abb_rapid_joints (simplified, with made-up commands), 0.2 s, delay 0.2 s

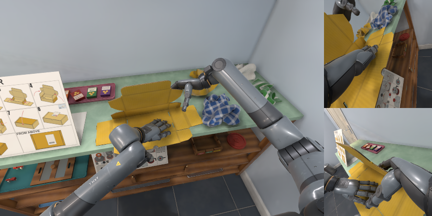R joints 29 45 -16 94 96 -76 17, 565 -148 942, -47 63 -62, 86 50 -15, 96, tips 17 -13 122, 29 107 123, 6 108 124, -18 107 121. L joints 16 24 -51 113 16 -61 17, 474 -45 801, 7 -7 -100, -69 72 -10, 29, tips 57 -103 74, 34 -144 93, 6 -153 101, -22 -144 97. Torso joints 640. Base. Camera 127 -15 1394, 67 -13 -73, -19 -98 0
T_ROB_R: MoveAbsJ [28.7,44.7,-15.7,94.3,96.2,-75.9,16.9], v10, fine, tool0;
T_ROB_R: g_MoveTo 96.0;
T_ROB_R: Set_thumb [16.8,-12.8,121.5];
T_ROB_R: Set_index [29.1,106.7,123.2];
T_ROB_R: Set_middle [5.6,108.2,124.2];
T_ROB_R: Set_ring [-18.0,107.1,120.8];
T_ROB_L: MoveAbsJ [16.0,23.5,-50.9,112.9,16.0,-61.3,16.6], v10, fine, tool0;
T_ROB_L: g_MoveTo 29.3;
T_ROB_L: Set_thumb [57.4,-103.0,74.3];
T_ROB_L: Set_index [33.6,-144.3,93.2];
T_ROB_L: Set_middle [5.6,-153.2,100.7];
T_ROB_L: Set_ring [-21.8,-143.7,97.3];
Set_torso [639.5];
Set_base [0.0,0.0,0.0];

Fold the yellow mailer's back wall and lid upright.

T_ROB_R: MoveAbsJ [30.3,41.8,-17.0,84.3,101.0,-85.3,-11.5], v200, fine, tool0;
T_ROB_R: Set_thumb [16.7,-12.8,121.6];
T_ROB_R: Set_index [29.0,106.5,123.3];
T_ROB_R: Set_middle [5.6,106.2,125.1];
T_ROB_R: Set_ring [-18.2,105.2,121.3];
T_ROB_L: MoveAbsJ [12.7,24.0,-51.1,111.1,13.5,-54.2,16.2], v80, fine, tool0;
T_ROB_L: g_MoveTo 13.6;
T_ROB_L: Set_thumb [58.2,-103.2,74.6];
T_ROB_L: Set_index [33.3,-143.3,95.9];
T_ROB_L: Set_middle [5.6,-135.6,116.4];
T_ROB_L: Set_ring [-21.9,-143.6,97.5];
